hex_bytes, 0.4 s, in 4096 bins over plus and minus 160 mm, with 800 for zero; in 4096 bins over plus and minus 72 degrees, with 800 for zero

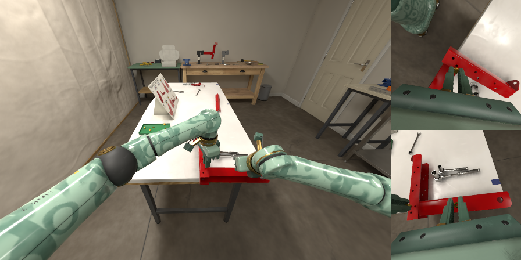R 188 420 359, -5 77 64, 100 -1 8, 11. L 47 433 372, 1 100 0, -34 0 94, 11. Base. Head 0 35. Camera 531, 0 57 82, 100 0 0

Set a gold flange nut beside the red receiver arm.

800800800800800800FFF8068148538018017F2FED800800800800800
